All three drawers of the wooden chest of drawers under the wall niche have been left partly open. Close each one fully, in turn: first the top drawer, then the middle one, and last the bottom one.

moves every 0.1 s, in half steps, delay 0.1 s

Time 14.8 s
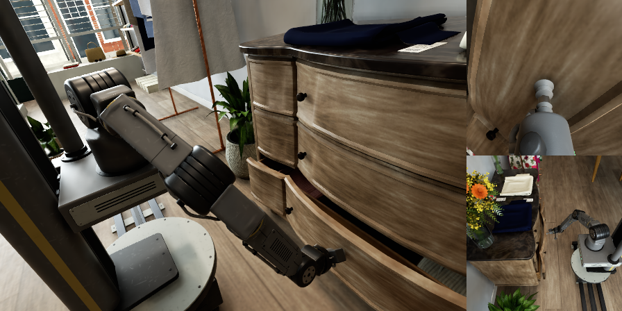C530 R557661373576545546491437577040e474563344

R553498534
R544498529
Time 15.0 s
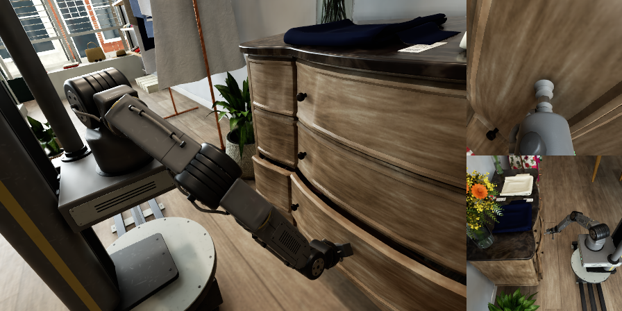C530 R563661376576545546491437577040e477565349

R533498520
R522496513
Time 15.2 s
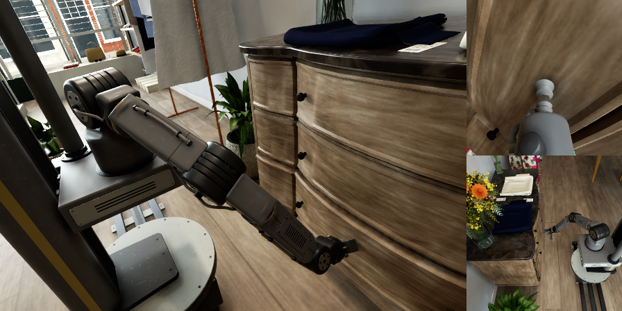C530 R567661379576545546491437577040e480566353

R515498508
R511498509
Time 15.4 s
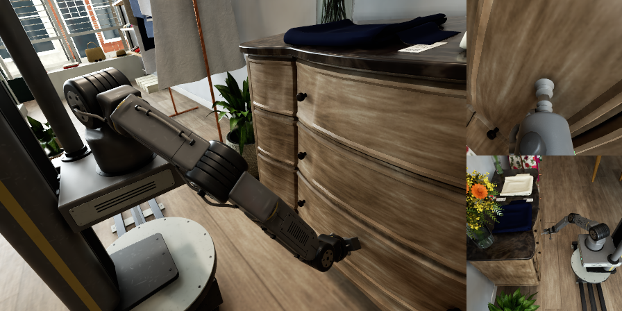C530 R569661380576545546491437577040e480567355

R509498507
R509498507
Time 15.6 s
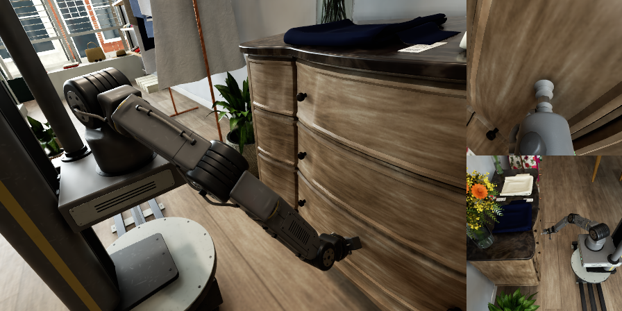C530 R569661380576545546491437577040e481567356

hold
hold
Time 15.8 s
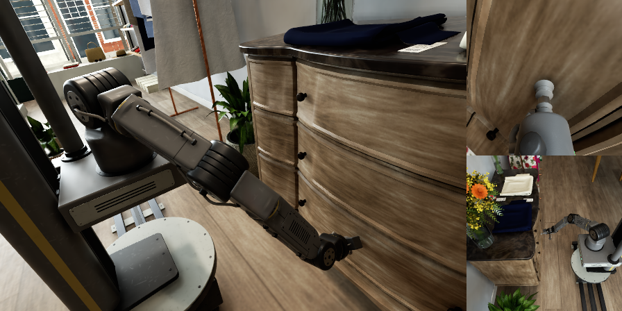C530 R570661380576545546491437577040e481568356

hold
R483496490
R458496475
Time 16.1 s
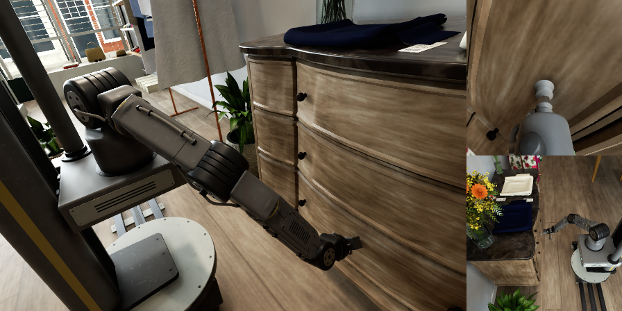C530 R570661380576545546491437577040e481568356

R434492460
R419484450
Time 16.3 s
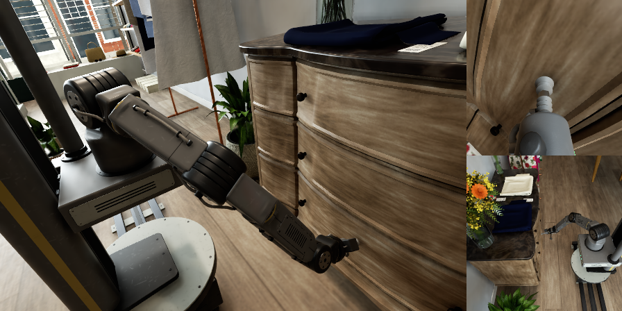C530 R565661378576545546491437577040e479566352

R417476448
R425472453
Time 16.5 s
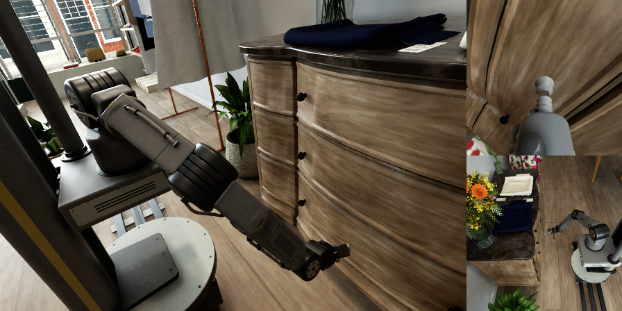C530 R556659373576545546491437577040e474562343

R454480472
R485494492
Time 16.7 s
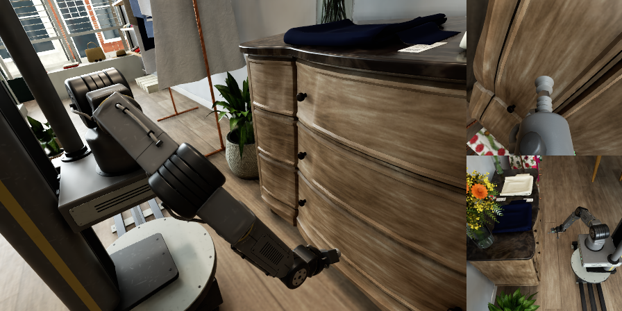C530 R548656367576545546491437577040e470557336

hold
hold
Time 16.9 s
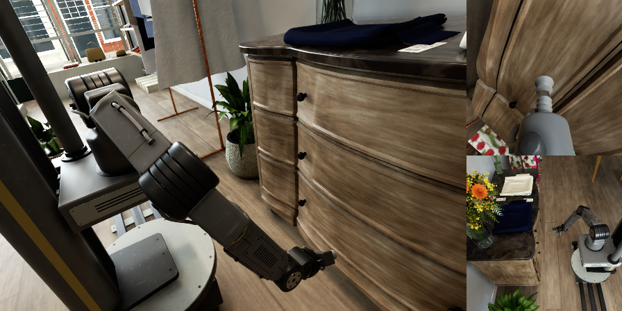C530 R546655366576545546491437577040e469555334

hold
hold
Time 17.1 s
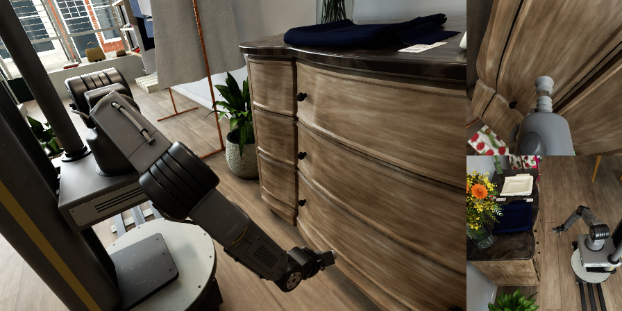C530 R546655366576545546491437577040e469555334

hold
hold
hold
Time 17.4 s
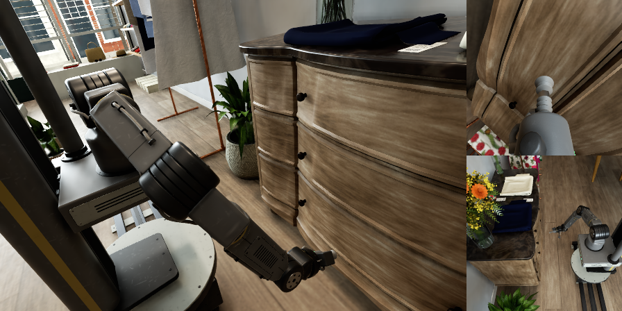C530 R546655366576545546491437577040e469555334

hold
hold
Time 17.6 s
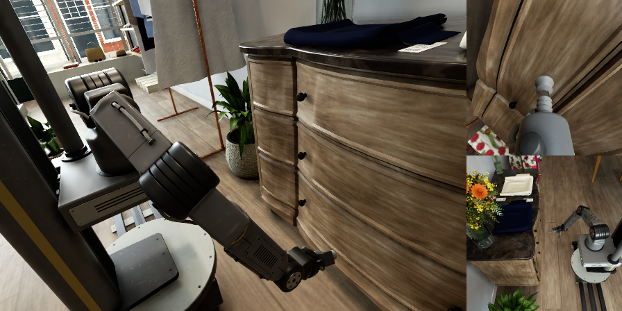C530 R546655366576545546491437577040e469555334

hold
hold
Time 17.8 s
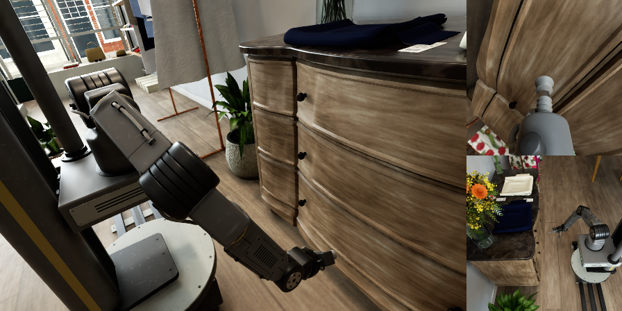C530 R546655366576545546491437577040e469555334

hold
hold
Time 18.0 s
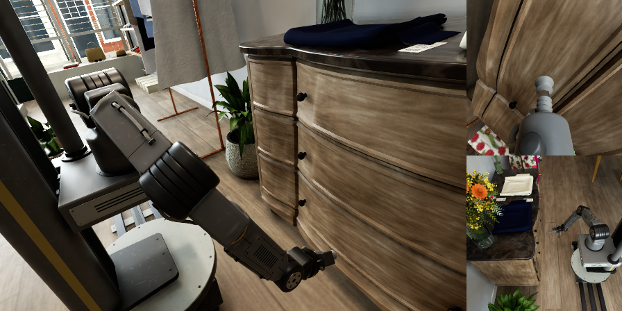C530 R546655366576545546491437577040e469555334

hold
hold
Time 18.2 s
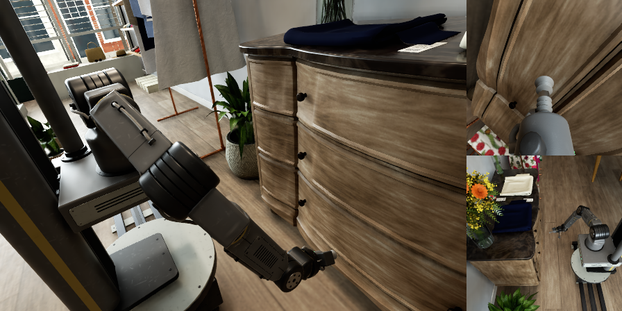C530 R546655366576545546491437577040e469555334

done
